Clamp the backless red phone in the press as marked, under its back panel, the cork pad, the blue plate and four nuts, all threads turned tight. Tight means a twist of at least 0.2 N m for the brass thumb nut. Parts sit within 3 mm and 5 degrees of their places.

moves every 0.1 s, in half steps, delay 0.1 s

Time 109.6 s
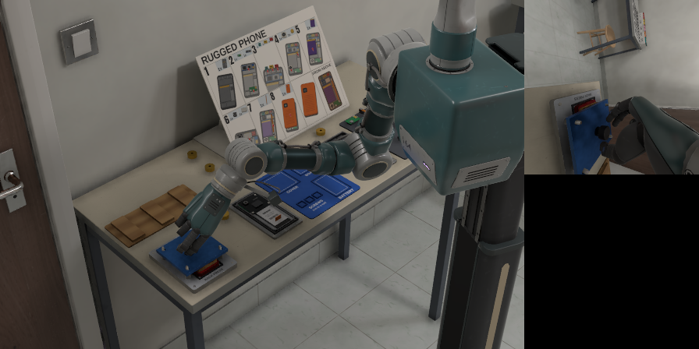C537 R454780573445582520470502405036t515521624i524572625m506572625r490540566l478539560e555763624

R513452534493500486500
R523468562490502473500e488478543
R530488578487502466500e500476547
R531506581487500464500e506476546
R531520581487500464500
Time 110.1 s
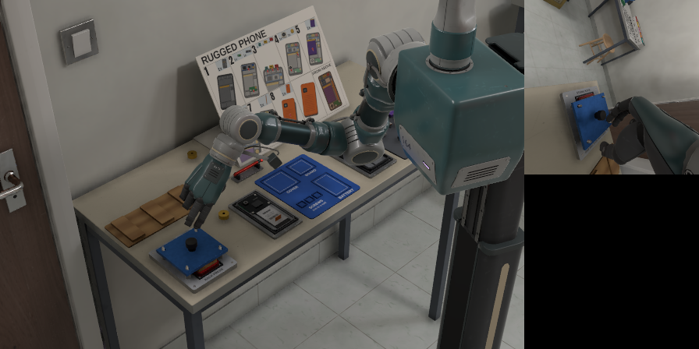C537 R459773586462592512469500405036t515521624i524572625m506572625r490540566l478539560e552758632

R532528579487500464500
R529534572489500467500
R526536565490502471500
R523534554493502476500
R519526543496500481500
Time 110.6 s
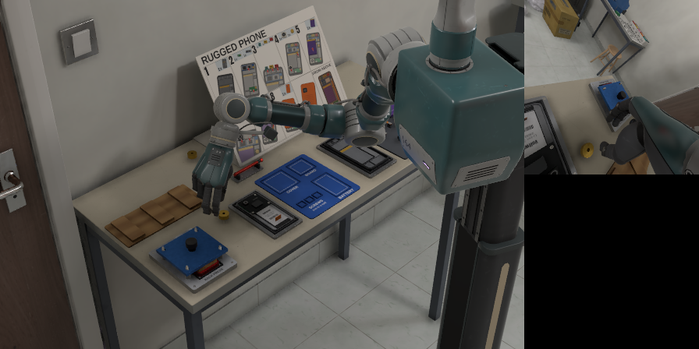C537 R468782607493600501469499405036t515521624i524572625m506572625r490540566l478539560e555752643

R512518527497500487500
R507510516497500493500
R504506509499500496500
R503502505
hold
